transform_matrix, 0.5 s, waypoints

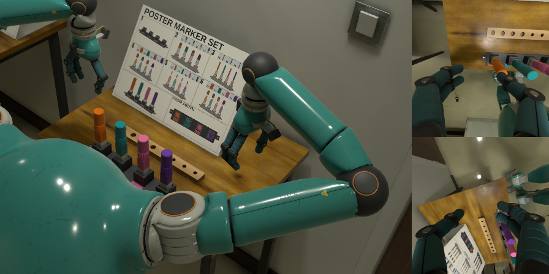R 396 -232 233, 1 0 -100, -91 42 -1, 59, tips 0 -39 145, 12 38 147, -12 37 146. L 440 243 214, -1 2 -100, -18 -98 -2, 59, tips 0 38 145, 12 -38 146, -12 -38 146. Base. Camera -436 -502 1069, 67 30 -67, 47 -88 7
right matrix: -0.418 -0.909 0.008 0.396 -0.909 0.418 -0.001 -0.232 -0.002 -0.008 -1.000 0.233; gripper: 0.059; thumb: 0.000 -0.039 0.145; index: 0.012 0.038 0.147; middle: -0.012 0.037 0.146
left matrix: 0.984 -0.177 -0.005 0.440 -0.177 -0.984 0.020 0.243 -0.009 -0.018 -1.000 0.214; gripper: 0.059; thumb: 0.000 0.038 0.145; index: 0.012 -0.038 0.146; middle: -0.012 -0.038 0.146
base: 0.000 0.000 0.000

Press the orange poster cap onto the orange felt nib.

right matrix: -0.418 -0.909 0.008 0.397 -0.909 0.418 -0.002 -0.232 -0.001 -0.008 -1.000 0.233; gripper: 0.060; middle: -0.012 0.038 0.146
left matrix: 0.984 -0.177 0.001 0.494 -0.177 -0.984 0.002 0.345 0.001 -0.002 -1.000 0.234; gripper: 0.060; thumb: 0.000 0.039 0.145; middle: -0.012 -0.039 0.146
